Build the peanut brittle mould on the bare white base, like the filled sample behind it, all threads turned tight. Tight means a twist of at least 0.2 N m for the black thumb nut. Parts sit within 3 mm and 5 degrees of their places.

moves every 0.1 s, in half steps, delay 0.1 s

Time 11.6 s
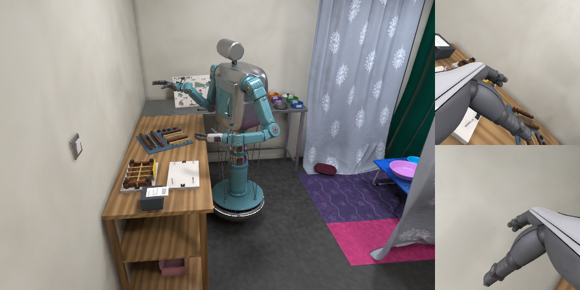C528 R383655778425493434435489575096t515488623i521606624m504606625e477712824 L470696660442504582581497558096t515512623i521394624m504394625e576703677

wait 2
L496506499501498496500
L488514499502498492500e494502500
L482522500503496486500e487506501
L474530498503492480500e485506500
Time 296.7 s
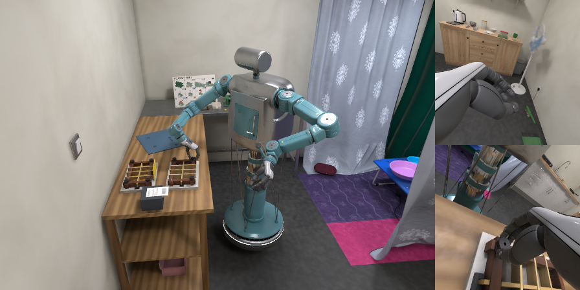C528 R451740658500600501593500463018t515531624i524564625m507563625e449683730 L531701526424557469462500592013t515467624i521439625m504439625e623645568

R502500500500608500500t503519494i499492498
R502500500498610500500t503522493i499491498m500490496
R504500501498606500500i498491497e534512568
R504500499498606500500e552534548
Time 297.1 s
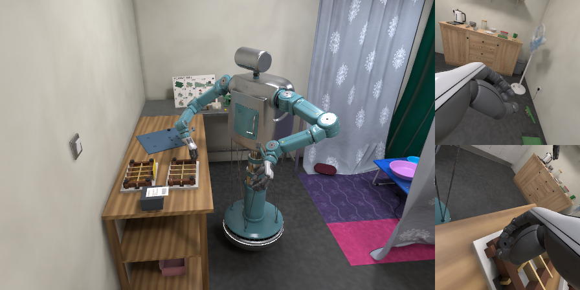C528 R451740659500600501544501410017t515531624i524564625m506563625e453684748 L531701526424557469462500592013t515467624i521439625m504439625e623645568

R504500499500606500500
R502500499500610500500e576568502
R503500497500612502500
R503500497500614502500
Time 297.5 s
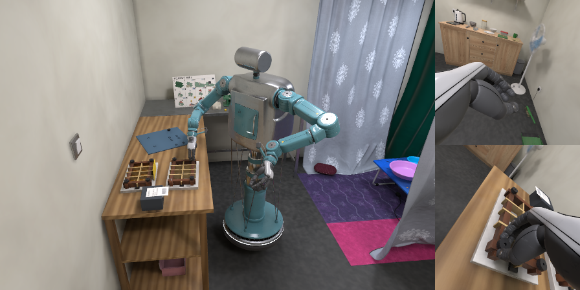C528 R451740659501600500471501404017t514531624i523563625m506563625e465693754 L531701526424557469462500592013t515467624i521439625m504439625e623645568

R500500498500614500500
R500500498500614500500t505522492
R501500496502612500500
R501500496504598501500e558530399
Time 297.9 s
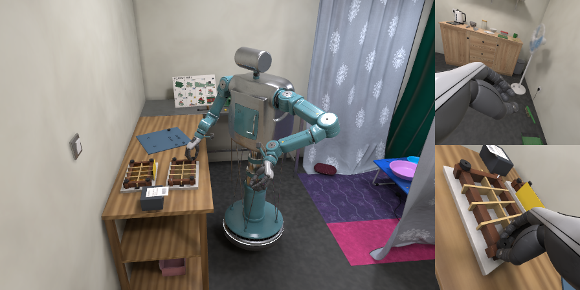C528 R451740659501600499411500454017t514531624i523563625m506563625e484708741 L531701526424557469462500592013t515467624i521439625m504439625e623645568

R501500496502578500500e528512420
R500500498502546500500
R500500498502520500500
hold
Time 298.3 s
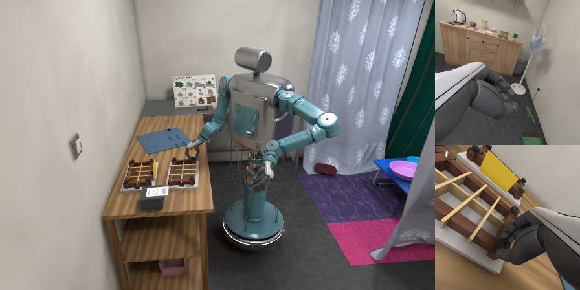C528 R451740659500600499400500508017t514531624i523564625m506563625e492712726 L531701526424557469462500592013t515467624i521439625m504439625e623645568

hold
Rt504518494i499492498m500491496
Rt501508498i500497499m500496499
R500500498502498500500t500499500i500501500m500501500
R500500498502494500500
R500500498500480500500t500499500i500502500m500502500
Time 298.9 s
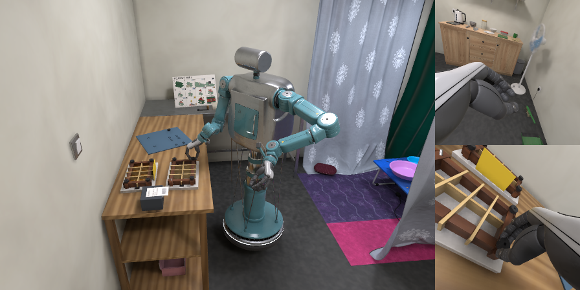C528 R451740659500600500401500510019t515530624i524565625m506564625e492712725 L531701526424557469462500592013t515467624i521439625m504439625e623645568

R500500498500464498500t500498500i500502500m500502500
R500500500500436498500t500496500i500504500m500504500
R500500500500412500500i500502500m500504500e441472586
R500500502500398500500i499500500
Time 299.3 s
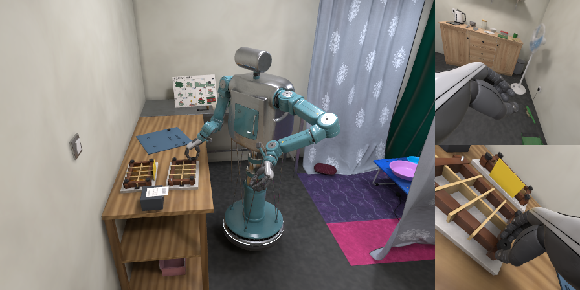C528 R451740658500600500401500484024t515527625i524567625m506567626e488711732 L531701526424557469462500592013t515467624i521439625m504439625e623645568

R500502502500392500500t500498500i500499500
R500500502500390500500t501499500i500500501
R500500500500388498500
R500500502499388498500i500501500
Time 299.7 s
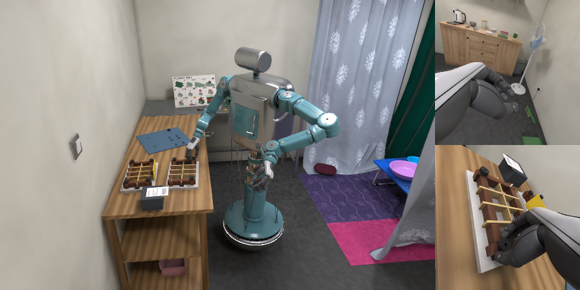C528 R451740658499600501439500421029t514525625i523568625m506570626e472700750 L531701526424557469462500592013t515467624i521439625m504439625e623645568

R496500501499390498500
R496500501499394498500
R496498501500394498500
R496498499500392500500
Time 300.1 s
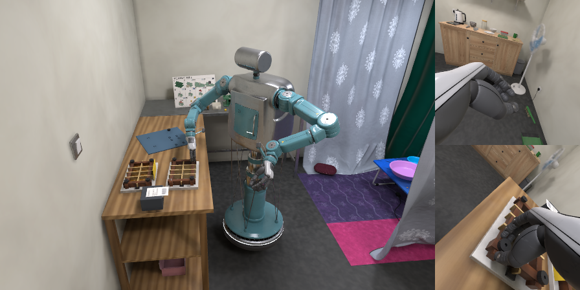C528 R451740659500600501512501401029t515524625i523569625m506569626e456685753 L531701526424557469462500592013t515467624i521439625m504439625e623645568

R499498498498390500500
R499500498499390498500
R500500498500392498500
R500498498500406500500
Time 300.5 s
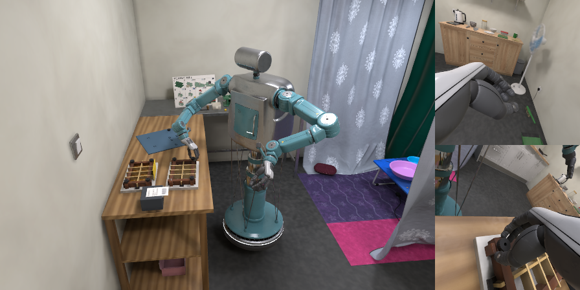C528 R451740659500600500578500437030t515524625i523569625m506570626e449683738 L531701526424557469462500592013t515467624i521439625m504439625e623645568

R500498498500426500500
R500500500500456500500
hold
hold
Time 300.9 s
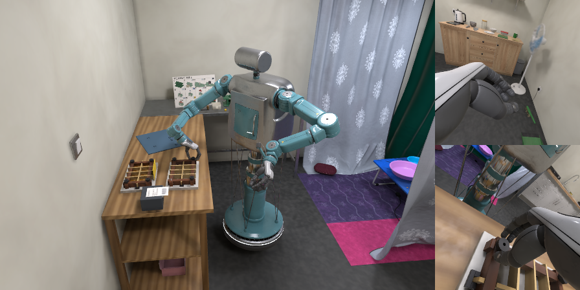C528 R451740658501600499599499485030t515524625i523569625m506570626e448682724 L531701526424557469462500592013t515467624i521439625m504439625e623645568

R500500500501500502500
hold
R500500500500500500500
hold
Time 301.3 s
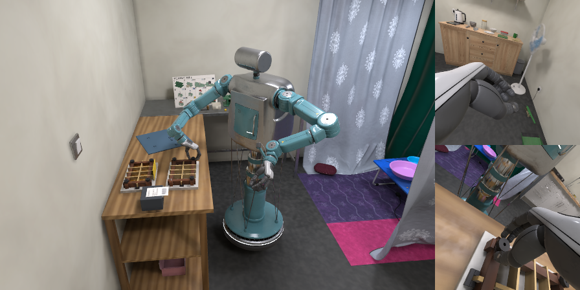C528 R451740658500600500599500487030t515524625i523569625m506570626e447682723 L531701526424557469462500592013t515467624i521439625m504439625e623645568

hold
hold
Rt500503500i500499500m500497500
Rt500506500i500496500m500495500
R500500500500502500500m500494500
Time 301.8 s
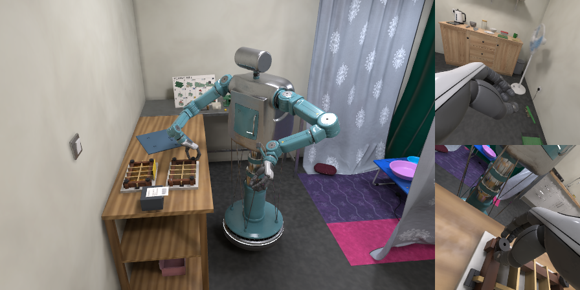C528 R451740658500600500599500487028t515526625i523568625m506568626e448682724 L531701526424557469462500592013t515467624i521439625m504439625e623645568

Rt500505500i500496500m500494500
R500500500500504500500t500500499i500496500m500494500
R500500500500508500500t500502499i501500500m500499499
R500500500500518500500t501510497i500497499m500496498
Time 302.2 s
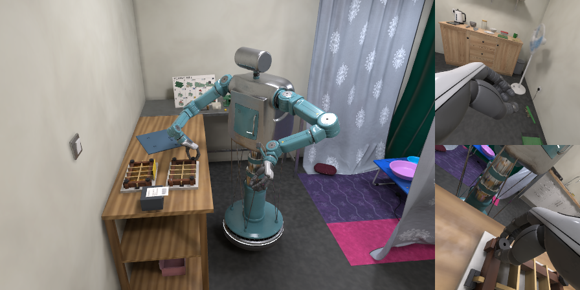C528 R451740658500600500599500484021t515528625i524564626m506563626e448682724 L531701526424557469462500592013t515467624i521439625m504439625e623645568

R500500500500532500500t502519495i499494498m500493496
R500500500500556500500t503523492i498490497m500490495
R500500500500578500500
R501500502500594500500m499490496
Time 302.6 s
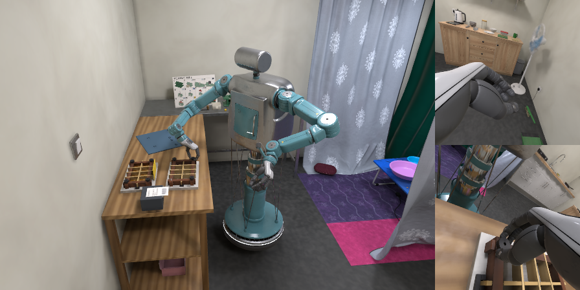C528 R451740658500600500590500456018t515531624i524564625m507563625e448683730 L531701526424557469462500592013t515467624i521439625m504439625e623645568

R501500502500602500500t502521493
R502500500500604500500
R502500500500604500500i499490497
R504500501498604500500
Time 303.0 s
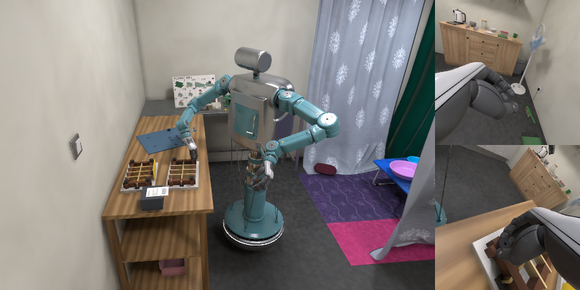C528 R451740659500600501538501408017t515531624i524564625m506563625e452683747 L531701526424557469462500592013t515467624i521439625m504439625e623645568

R504500499498606500500
R504500499500606500500
R503500497500606500500
R503500497500606502500
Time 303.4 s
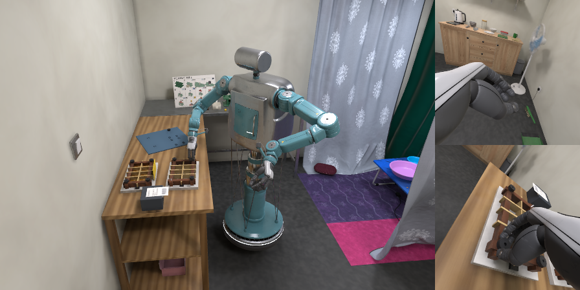C528 R451740659501600500466501406017t514531624i524563625m506563625e461689754 L531701526424557469462500592013t515467624i521439625m504439625e623645568

R502500499500604502500
R500500498500590500500
R500500498502570500500
R500500498502542500500t505521493i498491497m500489496
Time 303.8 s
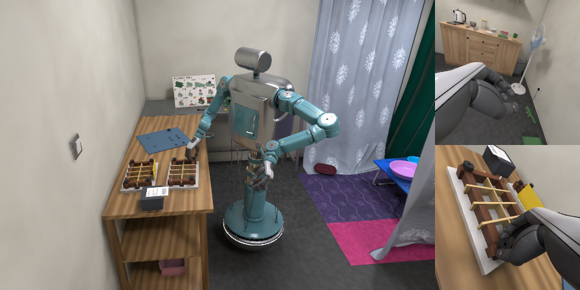C528 R451740659501600499415500448017t514531624i524563625m506563625e476704746 L531701526424557469462500592013t515467624i521439625m504439625e623645568

hold
hold
hold
Rt503516495i499493498m500492497
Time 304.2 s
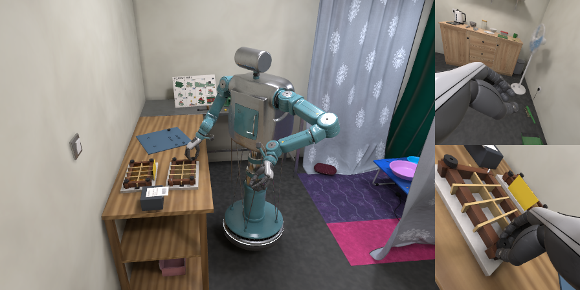C528 R451740659500600499409500459017t515531624i524563625m506562625e480707741 L531701526424557469462500592013t515467624i521439625m504439625e623645568

Rt501506499i500498499m500497499
R502500499502498500500t500499500i500501500m500501500
R502500499502494500500t500499500i500501500m500501500
R502500499502480499500t500498500i500502500m500502500
R500500498500464498500t500498500i500502500m500502500
R500502500500436500500t500496500i500504500m500504500
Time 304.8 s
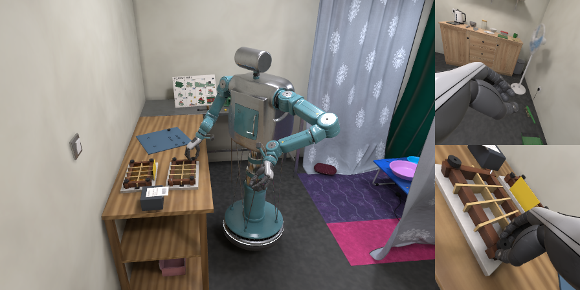C528 R451740658500600500411500454021t515528624i524565625m506565626e479706742 L531701526424557469462500592013t515467624i521439625m504439625e623645568

R500502500500412500500i500502500m500504499
R500500502500400500500
R498500501500398498500
R498500501500398498500i500501500
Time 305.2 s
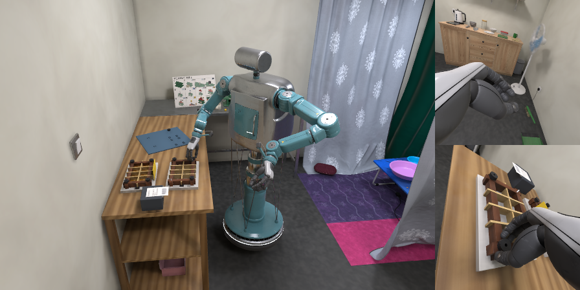C528 R452740658500600500450500414029t515525624i524568625m506569625e467696752 L531701526424557469462500592013t515467624i521439625m504439625e623645568

R496500501499398498500
R496500501498398500500
R496500499498398500500
R498498500500396498500
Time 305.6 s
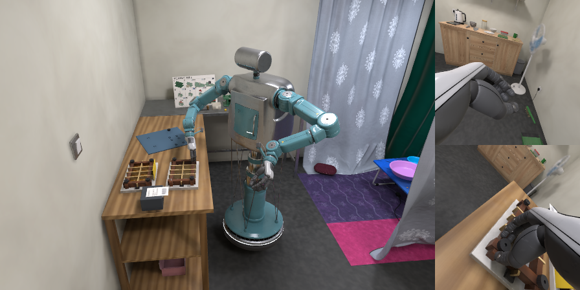C528 R451740659500600500519500402030t515525624i524569625m506570625e454683752 L531701526424557469462500592013t515467624i521439625m504439625e623645568

R499498498500396498500
R500498498500396500500
R500500498500400500500
R500500498500412500500
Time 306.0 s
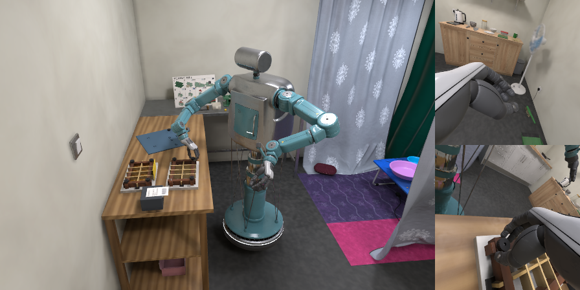C528 R451740658500600500580500440030t515525624i524569625m506570625e448682737 L531701526424557469462500592013t515467624i521439625m504439625e623645568

R500500500500430500500
R500500500500460500500
hold
R500500500
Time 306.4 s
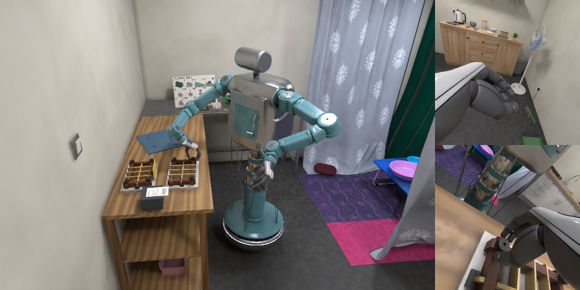C528 R451740658500600500599500485030t515525624i524569625m506570625e447681724 L531701526424557469462500592013t515467624i521439625m504439625e623645568

hold
R500500500500500500500
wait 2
Rt500506500i500495500m500495500
Rt500510500i500490500m500490500
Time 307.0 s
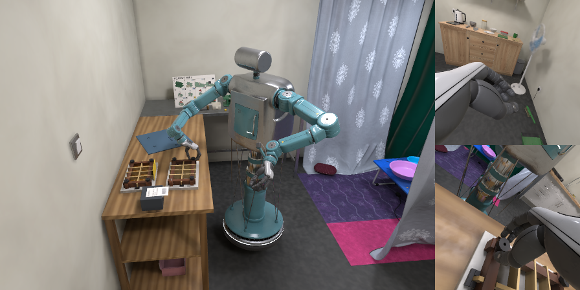C528 R451740658500600500599500486030t515525624i524569625m506569625e447681724 L531701526424557469462500592013t515467624i521439625m504439625e623645568

Rt500504499i499499500m500499500
R500500500500502500500t501512496i499496498m500496498
R500500500500504500500t503523491i498491496m500493496
R500498500500508500500t503529489i498487496m500488495
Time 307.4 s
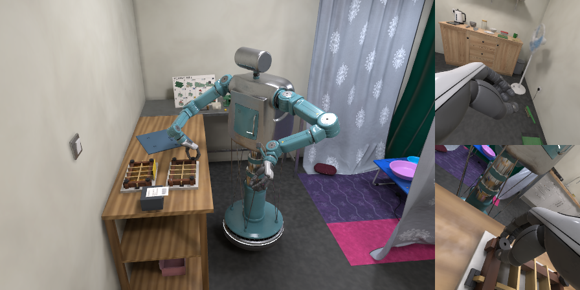C528 R451740658500600500599500485019t515530624i524565625m506565624e447681724 L531701526424557469462500592013t515467624i521439625m504439625e623645568

R502498500500518500500i498487496
R502498500500532500500i498486495m499488495
R502498500500556500500t504527489
R502498500500580500500i498486496
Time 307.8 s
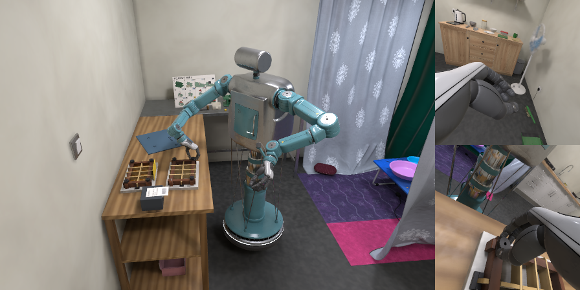C528 R451740658500600500595500469017t514532624i524564624m506563624e447681727 L531701526424557469462500592013t515467624i521439625m504439625e623645568

R502498500500592500500t504525490i498488496m500490496
R502498500500594500500t504522492i498490497m500492497
R502498499500596500500t504523491i498489496m500491496
R502500499500596500500t504526490i498487496m500489496
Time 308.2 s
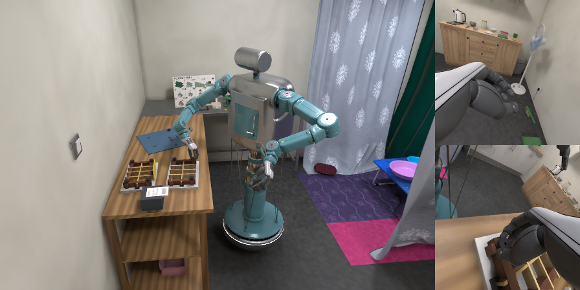C528 R451740659500600501557501418017t514531624i524564625m505563624e450682743 L531701526424557469462500592013t515467624i521439625m504439625e623645568

R502500499498596500500t504528488m500489495
R504500499498594500500t504528489i497487496
R504500499500594500500
R503500497500596500500
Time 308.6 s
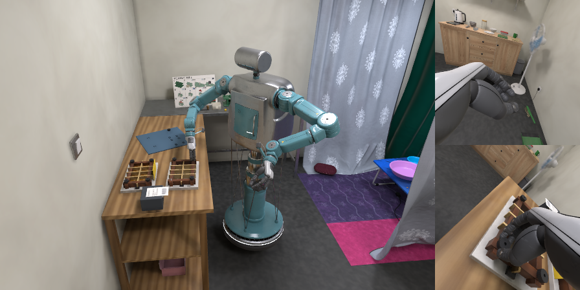C528 R451740659501600500493501400017t513532624i524563625m506563624e455684754 L531701526424557469462500592013t515467624i521439625m504439625e623645568

R501498496500598502500
R500498498500596502500
R499498498500588502500
R499498498502576500500t509528489m500487495
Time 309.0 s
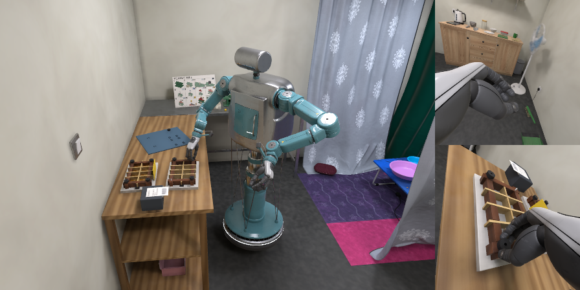C528 R451740659501600500433500426016t510532623i523563625m506564624e467696751 L531701526424557469462500592013t515467624i521439625m504439625e623645568

R499498498502560500500
R500498500502546500500t513527489
R500498500501526502500
hold
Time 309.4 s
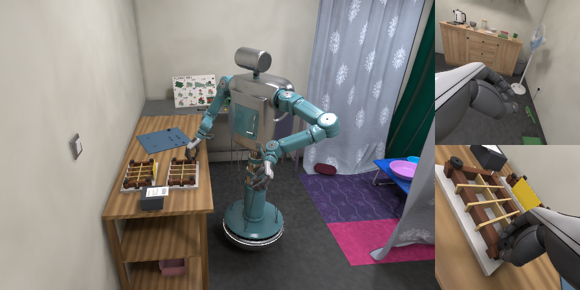C528 R452740658501600499410500457016t508532623i524563625m506564624e476705743 L531701526424557469462500592013t515467624i521439625m504439625e623645568

R500498500502504500500t515528489
hold
hold
R498498500500510500500
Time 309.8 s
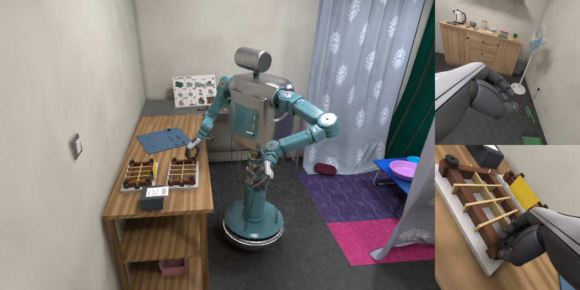C528 R452740658500600500409500459017t513532624i524563625m506564625e477706741 L531701526424557469462500592013t515467624i521439625m504439625e623645568

R498500500500518500500
R498500500500526500500
R498500500502528500500
R498500500502528500500
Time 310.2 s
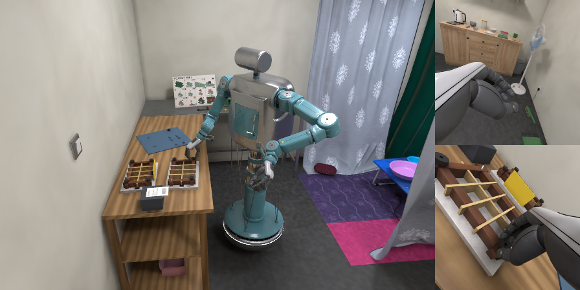C528 R452740658500600500404500470017t514532624i524562625m506564625e479707738 L531701526424557469462500592013t515467624i521439625m504439625e623645568

R498500500500526500500
R500500502500518500500
hold
Rt511528488m499486493
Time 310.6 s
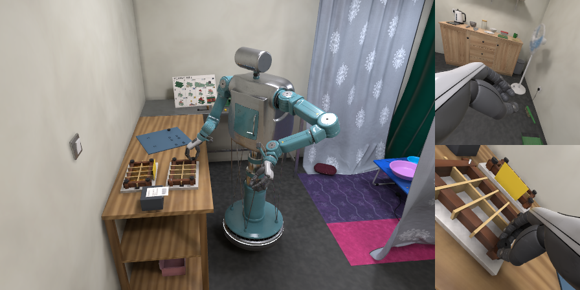C528 R452740658500600500401500484016t513532624i524562625m506565625e482709734 L531701526424557469462500592013t515467624i521439625m504439625e623645568

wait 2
Rt506515495i499494498m500493497
R498500501500502500500t499500500i500499500m501500500
Rt500499500i500501500m501501500
Rt500499500i500502500m500501500
Rt501499500i500503500m500502500
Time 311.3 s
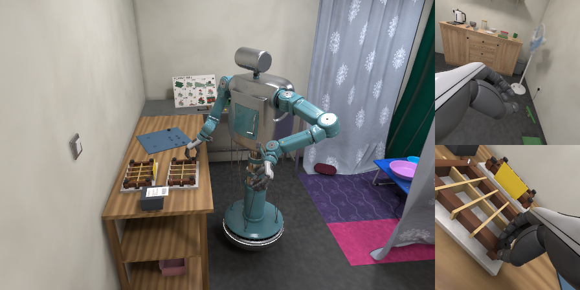C528 R451740658500600500401500485020t512529624i524563625m506565625e482709733 L531701526424557469462500592013t515467624i521439625m504439625e623645568

R500498500t501498500i500503500m500503500
R500488500t502491500i499509500m500507500
R502476500t503491500i500507500m500505500
R502464500t502494500i500505500
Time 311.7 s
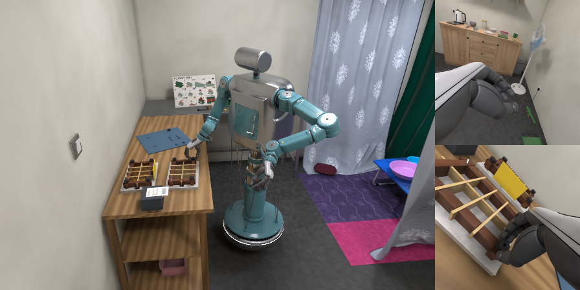C528 R451739658500600500401500485026t513526624i524567625m506569625e482709733 L531701526424557469462500592013t515467624i521439625m504439625e623645568

R500460498t501499500
R500464498
R500476500
R500486500
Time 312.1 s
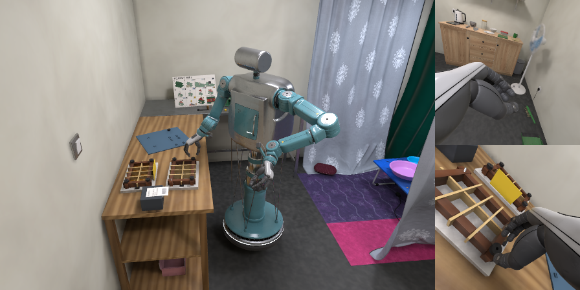C528 R451732658500600500401500485036t515521624i524572625m506572625e481709731 L531701526424557469462500592013t515467624i521439625m504439625e623645568

hold
hold
hold
R492502516
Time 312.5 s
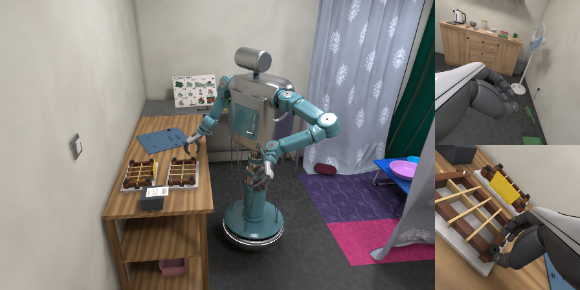C528 R451730658500600500401500485036t515521624i524572625m506572625e480709730 L531701526424557469462500592013t515467624i521439625m504439625e623645568

R484502537e490490541
R474502562500498500500
R466504578
R458506593500498500500
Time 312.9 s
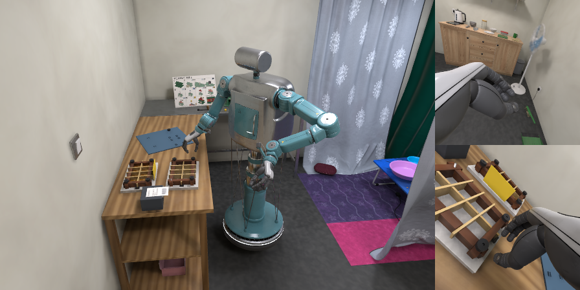C528 R448730667500600500401500484036t515521624i524572625m506572625e479707738 L531701526424557469462500592013t515467624i521439625m504439625e623645568

R456506602500498500500
R453504606
R453504606500498500500e496430614
R453504606
